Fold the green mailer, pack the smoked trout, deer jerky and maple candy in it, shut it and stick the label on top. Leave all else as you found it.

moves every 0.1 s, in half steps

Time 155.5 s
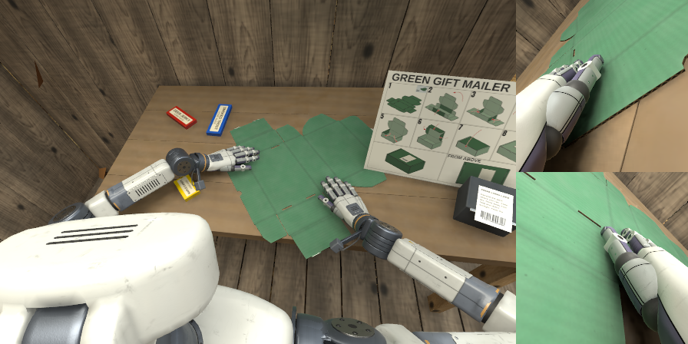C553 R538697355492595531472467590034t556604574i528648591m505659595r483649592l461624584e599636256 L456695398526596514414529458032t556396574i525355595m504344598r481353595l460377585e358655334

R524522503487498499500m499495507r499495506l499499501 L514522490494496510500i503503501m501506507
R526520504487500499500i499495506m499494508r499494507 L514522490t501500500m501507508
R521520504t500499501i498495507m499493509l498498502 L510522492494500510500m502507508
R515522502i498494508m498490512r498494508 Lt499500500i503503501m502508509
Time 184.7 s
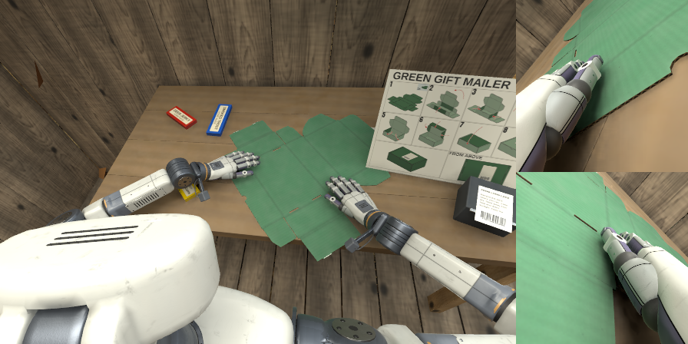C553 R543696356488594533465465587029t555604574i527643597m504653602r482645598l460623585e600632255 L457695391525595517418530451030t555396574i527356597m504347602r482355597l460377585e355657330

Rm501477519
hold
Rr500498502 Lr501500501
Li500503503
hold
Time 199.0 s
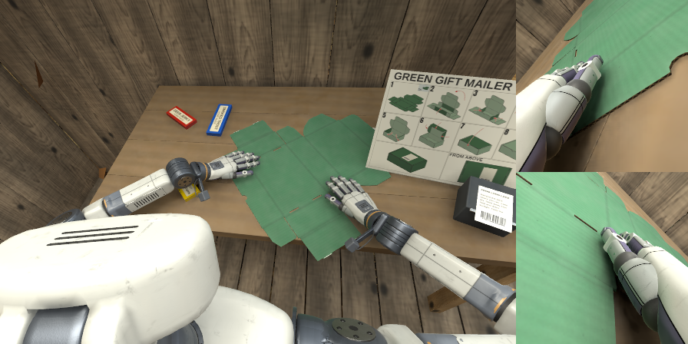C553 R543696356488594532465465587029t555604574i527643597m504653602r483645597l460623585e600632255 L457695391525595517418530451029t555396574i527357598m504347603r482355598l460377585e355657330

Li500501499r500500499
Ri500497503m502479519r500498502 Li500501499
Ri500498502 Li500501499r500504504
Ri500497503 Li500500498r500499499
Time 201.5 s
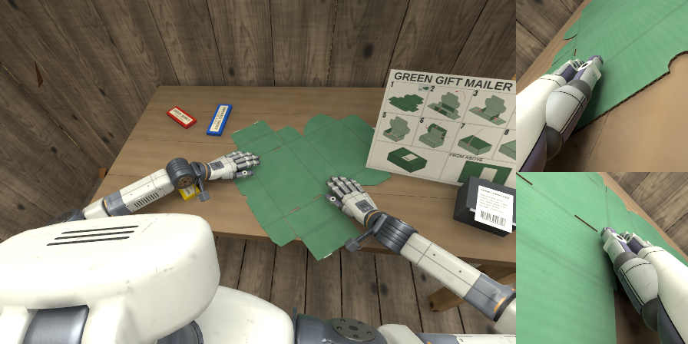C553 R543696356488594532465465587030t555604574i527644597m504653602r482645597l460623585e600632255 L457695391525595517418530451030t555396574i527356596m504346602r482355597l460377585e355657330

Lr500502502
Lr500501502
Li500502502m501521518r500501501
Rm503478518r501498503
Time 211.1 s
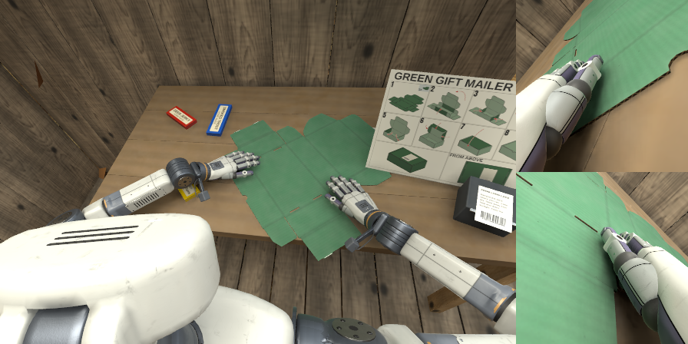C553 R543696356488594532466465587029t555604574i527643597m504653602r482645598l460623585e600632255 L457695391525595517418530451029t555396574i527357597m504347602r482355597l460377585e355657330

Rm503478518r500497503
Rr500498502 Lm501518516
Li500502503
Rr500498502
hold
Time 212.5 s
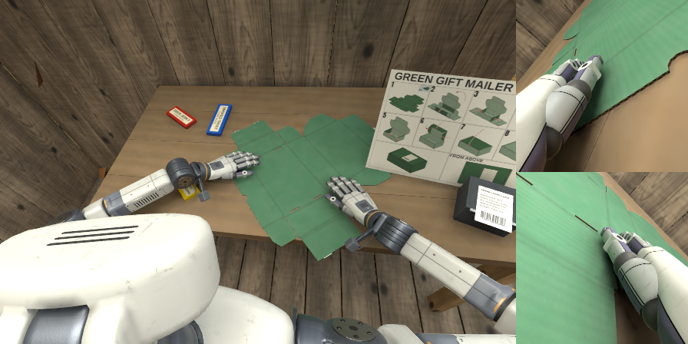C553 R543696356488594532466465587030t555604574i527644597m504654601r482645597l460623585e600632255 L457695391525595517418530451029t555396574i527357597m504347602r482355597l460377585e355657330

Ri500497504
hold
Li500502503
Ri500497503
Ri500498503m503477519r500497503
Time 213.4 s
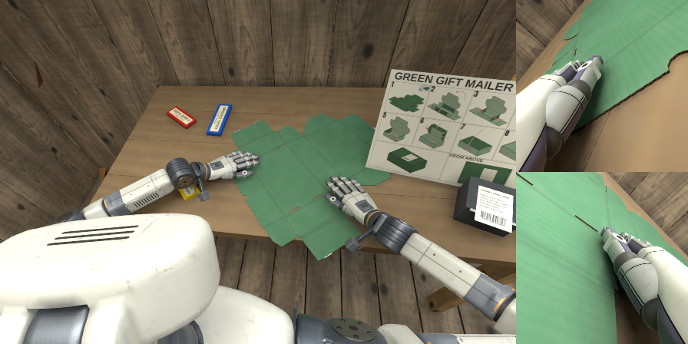C553 R543696356488594532465465587030t555604574i527644597m504654602r482645597l460623585e600632255 L457695391525595517418530451029t555396574i526357597m504347602r482355597l460377585e355657330

Ri500495505
Ri500497503m503477519
Li501503503
hold
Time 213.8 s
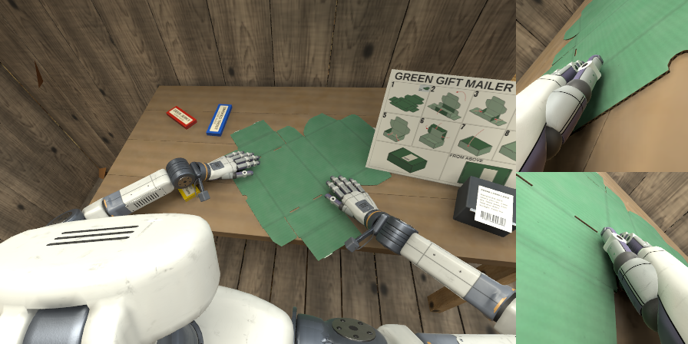C553 R543696356488594532466465587029t555604574i527643597m504653602r482645598l460623585e600632255 L457695391525595517418530451030t555396574i527356597m504347602r482355597l460377585e355657330

Rr500498503
hold
Rr500498502 Lm500518516
Ri500497503
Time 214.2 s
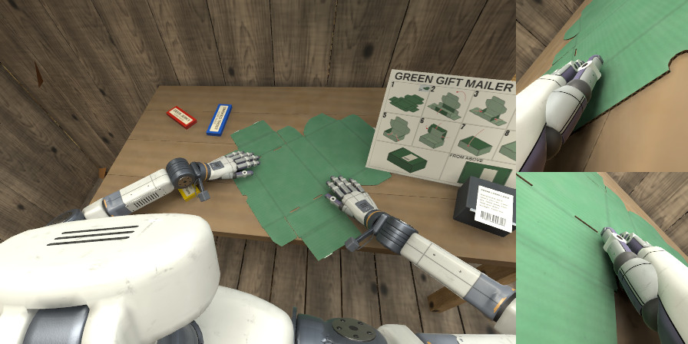C553 R543696356488594532466465587029t555604574i527643597m504653602r482644598l460623585e600632255 L457695391525595517418530451030t555396574i527356597m505347602r482355597l460377585e355657330

Rr500497503
Rr500499501
hold
Rm503478518r500499500
Rr500499500 Li500502502
Rr500499500
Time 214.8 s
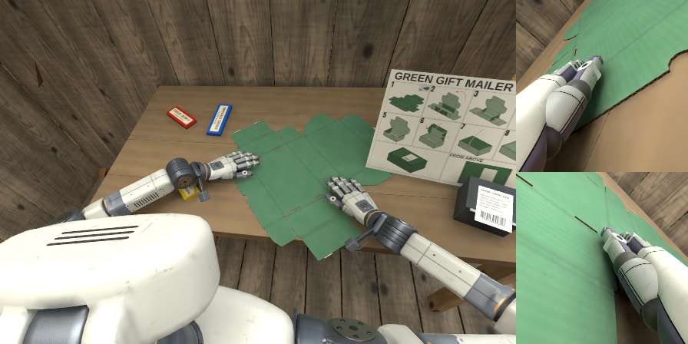C553 R543696356488594533466465587029t555604574i527643597m504653602r482644599l460623585e600632255 L457695391525595517418530451030t555396574i527356596m504347602r482355597l460377585e355657330

Rr500499499
Rr500500498
Rm503479518r500501497
Ri501498502r500502496 Li499502503
Rm503479518r500503495
Rm503478518r500503494
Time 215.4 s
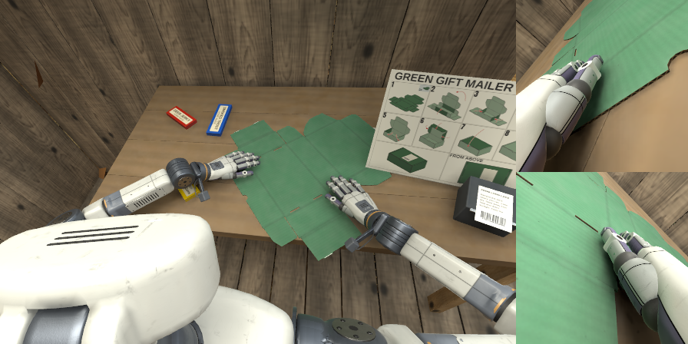C553 R543696356488594532466465587030t555604574i527644596m504654601r482646597l460623585e600632255 L457695391525595517418530451030t555396574i527356597m504347602r482355597l460377585e355657330

Ri500497504r500503493 Li500502502
Li500501501
Rr500501498
Rr500498503 Li500503503
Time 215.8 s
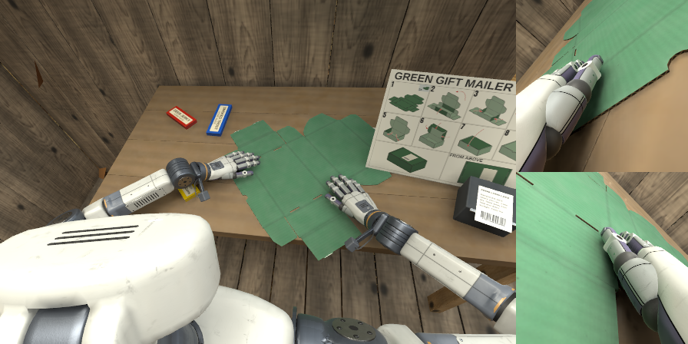C553 R543696356488594532466466587030t555604574i527644596m504654601r482649591l460623585e600632255 L457695391525595517418530451030t555396574i527356596m504347602r482355597l460377585e355657330

Rm503477520r500496506
hold
Rm503476520
hold
Ri500496505
Rr500499502
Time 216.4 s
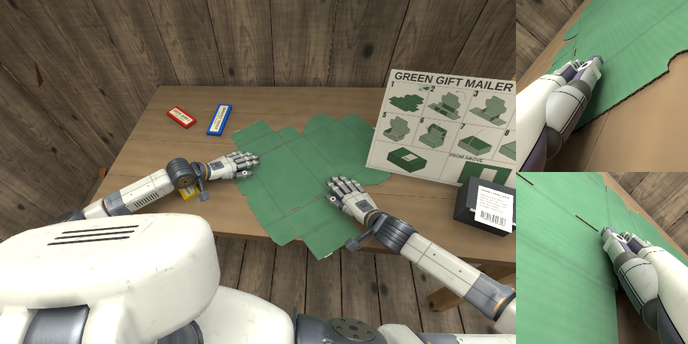C553 R543696356488594532466466587030t555604574i527644596m504654601r482646596l460623585e600632255 L457695391525595517418530451030t555396574i526357597m504347602r482355597l460377585e355657330

Rm503475520
Ri501495505m503475521
Rr500498502 Lm501519517
hold
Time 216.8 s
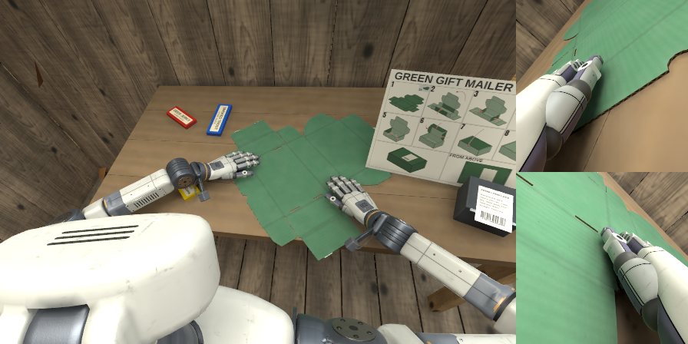C553 R543696356488594532466466587030t555604574i527644597m504654602r482645597l460623585e600632255 L457695391525595517418530451030t555396574i526357597m504347602r482355597l460377585e355657330

Li501503503
Ri500496504r500499502
hold
Rr500498502
Rr500499501 Li500503504m501519517
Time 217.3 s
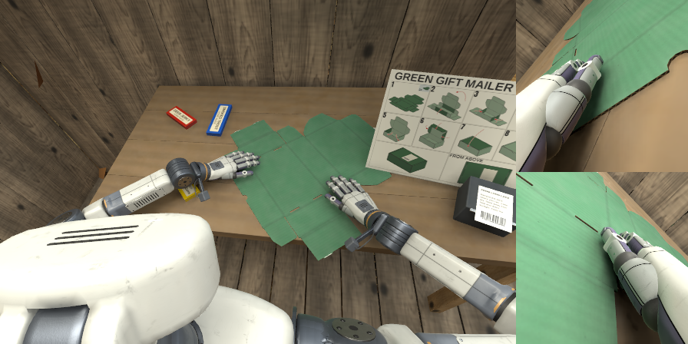C553 R543696356488594532466466587030t555604574i527643597m504654602r482646597l460623585e600632255 L457695391525595517418530451029t555396574i527357597m504347602r482355597l460377585e355657330

hold
Rr500498502 Li500503503
Rm504475520r500498502
Lm501519516
Ri500496505
Li499503504
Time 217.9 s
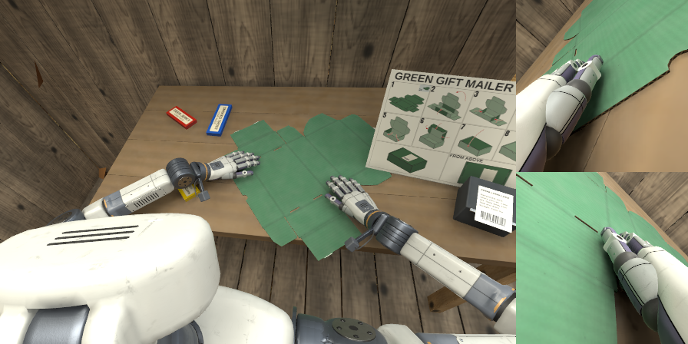C553 R543696356488594532466465587029t555604574i527643597m504653602r482645597l460623585e600632255 L457695391525595517418530451029t555396574i527357597m504347602r482355597l460377585e355657330

Rr500498502
Ri500496504
hold
hold
hold
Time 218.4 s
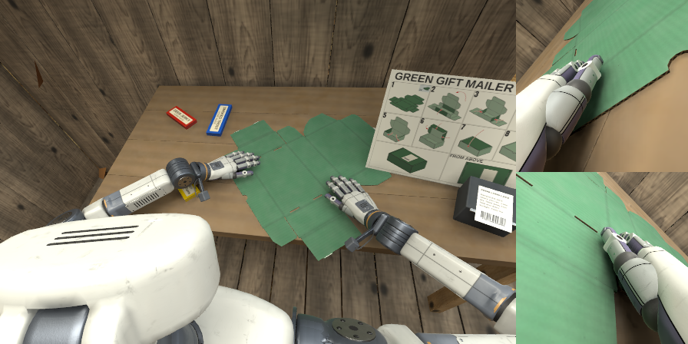C553 R543696356488594532466465587029t555604574i527643597m504653602r482645597l460623585e600632255 L457695391525595517418530451029t555396574i527357597m504347602r482355597l460377585e355657330

Ri500497504m503476520 Lm501518516
hold
hold
Ri500498503 Li500503503
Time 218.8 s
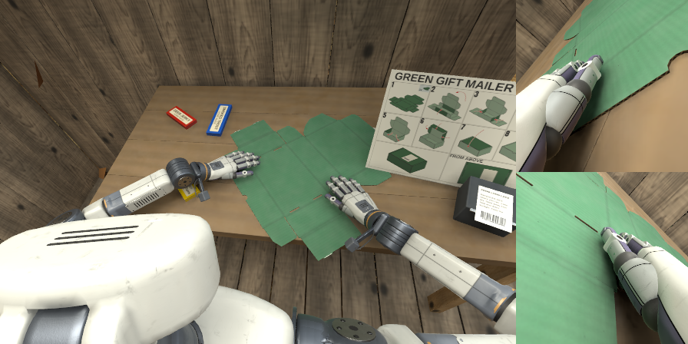C553 R543696356488594532466465587030t555604574i527644597m504653602r482645597l460623585e600632255 L457695391525595517418530451029t555396574i527357597m504347602r482355597l460377585e355657330

Rr501498502
Ri500496504
Rr501498503
Ri500497503
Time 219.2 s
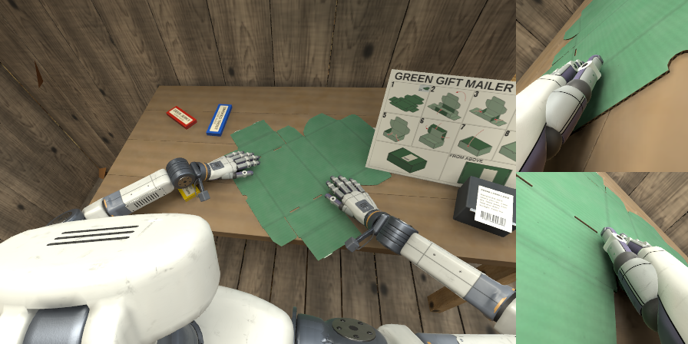C553 R543696356487594533466465587029t555604574i527643598m504653603r483645598l460623585e600632255 L457695391525595517418530451029t555396574i527357597m504347602r482355597l460377585e355657330

Ri500498502
Rr500499502
Ri500498501r500499501
Ri500498501m503477519r500498502
Ri500498500r500497503
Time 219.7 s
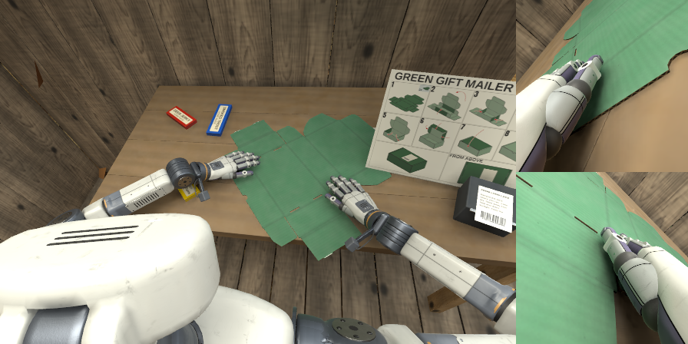C553 R543696356487594532466465587029t555604574i527643598m504653603r483645598l460623585e600632255 L457695391525595517418530451029t555396574i527357597m504347602r482355597l460377585e355657330

Ri500499499r500499501
Ri501500498
Ri501499499 Lm501518517
Ri501501497
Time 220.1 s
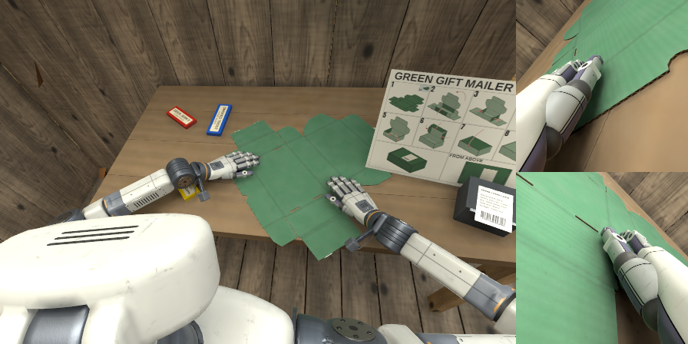C553 R543696356488594532466465587030t555604574i527643595m504654602r483645597l460623585e600632255 L457695391525595517418530451030t555396574i527357597m504347602r482355597l460377585e355657330

Ri500502497
Ri500501500 Lm501517516
Ri500501501m504476520 Lm501518516
hold
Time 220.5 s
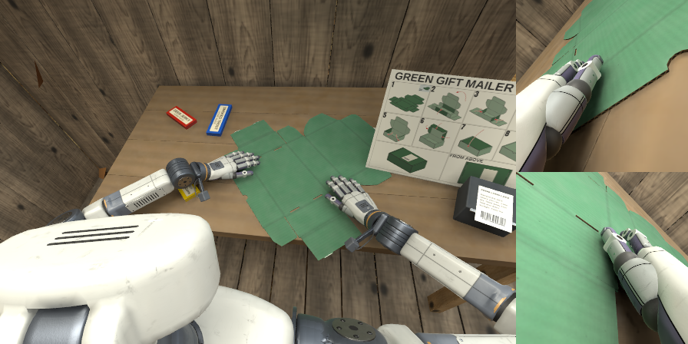C553 R543696356488594532466466587031t555604574i527645594m504654601r482646597l460623585e600632255 L457695391525595517418530451030t555396574i527357597m504346602r482355597l460377585e355657330

Ri499498504r500497503
Ri499498503m504475520 Lm501517515
hold
Lm501517516
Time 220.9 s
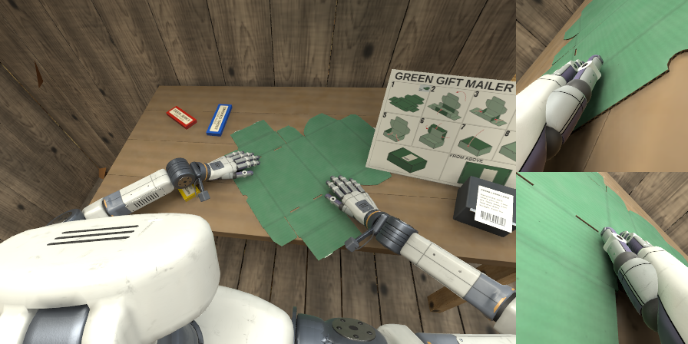C553 R543696356488594532466466587030t555604574i527644596m504654601r482645597l460623585e600632255 L457695391525595517418530451030t555396574i527357597m504346602r482355597l460377585e355657330

hold
Ri500499502m504475520 Lm501518516
Ri500498502 Lm501516515
Ri500498502r500497503
Ri500499500 Lm501517515
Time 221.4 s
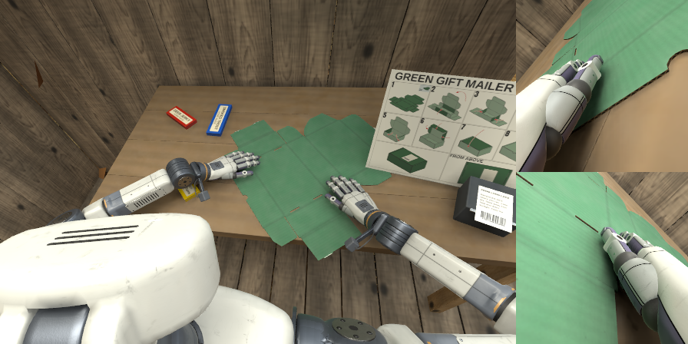C553 R543696356488594532466466587030t555604574i527644596m504653601r482645597l460623585e600632255 L457695391525595517418530451030t555396574i527356597m504346602r482355597l460377585e355657330

Ri500498502m504475520r500497503
Rr500497504
Ri500498503r500496504 Lm501518516
Rr500497504
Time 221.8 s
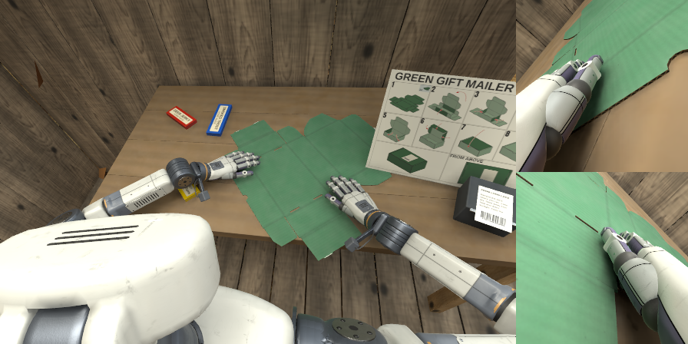C553 R543696356488594532466465587030t555604574i527644596m504653602r482645597l460623585e600632255 L457695391525595517418530451030t555396574i527357597m504346602r482355597l460377585e355657330

Rm504475521
Ri499498503
hold
Rr500497503
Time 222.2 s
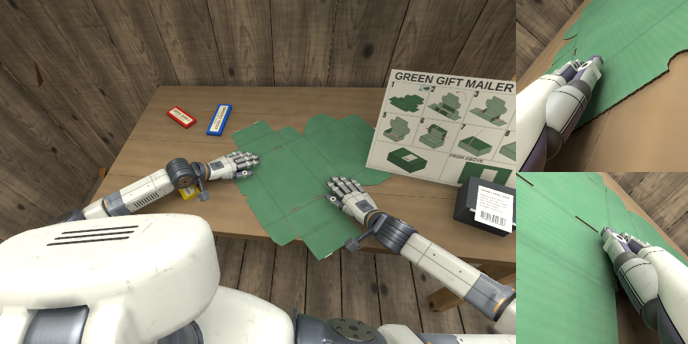C553 R543696356488594532466465587030t555604574i526644597m504654602r482645598l460623585e600632255 L457695391525595517418530451030t555396574i527357597m504346602r482355597l460377585e355657330

Ri500495505 Li500503504
Ri500495505m504475520
Ri500496504
Ri500499501 Li500502503
Ri500498501 Li500502502
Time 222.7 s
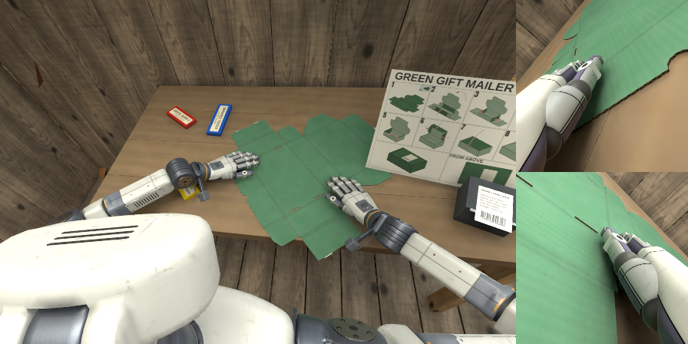C553 R543696356488594532466465587029t555604574i527643597m504653602r482644598l460623585e600632255 L457695391525595517418530451030t555396574i527356597m505346602r482355597l460377585e355657330

Ri500498501 Li500502503
hold
Ri500497503r500498502 Li500502502
Li500503503
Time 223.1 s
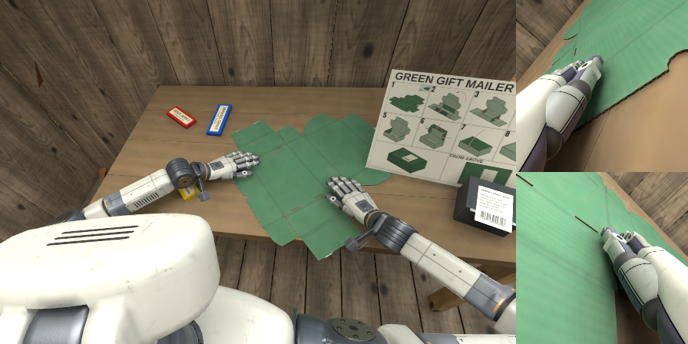C553 R543696356488594532466465587029t555604574i527643596m504653602r482645598l460623585e600632255 L457695391525595517418530451030t555396574i527356597m505346602r482355597l460377585e355657330

Ri500498503 Li500502503
Li500503504
Li500503503m501519516
Ri500498502m504476519 Li499505505
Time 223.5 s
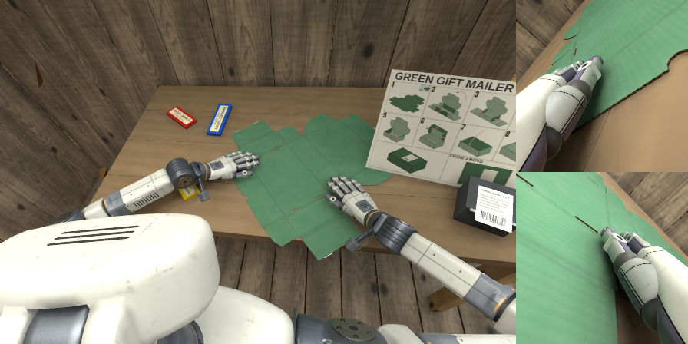C553 R543696356488594532466465587029t555604574i527643597m504653602r482645597l460623585e600632255 L457695391525595517418530451030t555396574i527356597m505347602r482355597l460377585e355657330

Li499507507
Li500502502
Ri500498503 Li500502501m500518515
Li500501500
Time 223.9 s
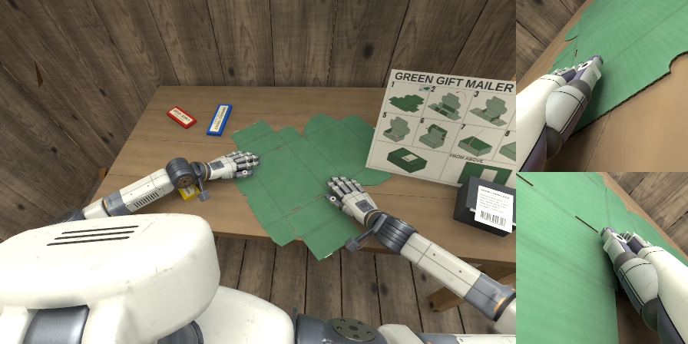C553 R543696356488594532466465587030t555604574i527644597m504653602r482645597l460623585e600632255 L458694391526595517418531451028t555396574i527358599m504348603r482356598l460377585e355657330

Li500501500
Rr500498503 Li500501499m501517515
hold
Li500501499m501517515
